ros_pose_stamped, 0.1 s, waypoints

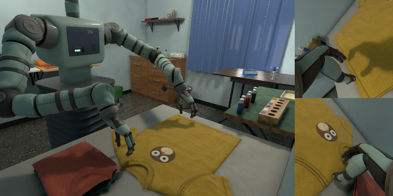R 498 -209 38, 0 0 -100, 98 -22 0, 49, tips 13 9 105, 18 70 105, 4 70 105. L 584 168 38, 0 0 -100, -98 22 0, 50, tips 13 -8 105, 18 -71 105, 4 -70 105. Base. Camera 827 -577 398, -50 79 -34, 84 54 0
right_pose: {position: {x: 0.4978, y: -0.2089, z: 0.0380}, orientation: {x: -0.781, y: -0.624, z: -0.002, w: 0.000}}
right_gripper: {position: 0.0491}
right_thumb: {thumb_x: 0.0130, thumb_y: 0.0087, thumb_z: 0.1048}
right_index: {index_x: 0.0177, index_y: 0.0704, index_z: 0.1050}
right_middle: {middle_x: 0.0035, middle_y: 0.0704, middle_z: 0.1051}
left_pose: {position: {x: 0.5845, y: 0.1678, z: 0.0385}, orientation: {x: 0.625, y: -0.780, z: -0.002, w: 0.001}}
left_gripper: {position: 0.0497}
left_thumb: {thumb_x: 0.0126, thumb_y: -0.0082, thumb_z: 0.1047}
left_index: {index_x: 0.0177, index_y: -0.0707, index_z: 0.1055}
left_middle: {middle_x: 0.0036, middle_y: -0.0704, middle_z: 0.1053}
base: {forward: 0.0000, left: 0.0000, turn_left: 0.000}

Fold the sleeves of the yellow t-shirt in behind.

right_pose: {position: {x: 0.4972, y: -0.2091, z: 0.0263}, orientation: {x: -0.781, y: -0.624, z: -0.002, w: 0.000}}
right_gripper: {position: 0.0493}
right_thumb: {thumb_x: 0.0131, thumb_y: 0.0084, thumb_z: 0.1048}
right_index: {index_x: 0.0177, index_y: 0.0707, index_z: 0.1047}
right_middle: {middle_x: 0.0035, middle_y: 0.0694, middle_z: 0.1044}
left_pose: {position: {x: 0.5834, y: 0.1671, z: 0.0268}, orientation: {x: 0.625, y: -0.781, z: -0.002, w: 0.001}}
left_gripper: {position: 0.0496}
left_thumb: {thumb_x: 0.0128, thumb_y: -0.0084, thumb_z: 0.1048}
left_index: {index_x: 0.0177, index_y: -0.0707, index_z: 0.1046}
left_middle: {middle_x: 0.0036, middle_y: -0.0705, middle_z: 0.1053}
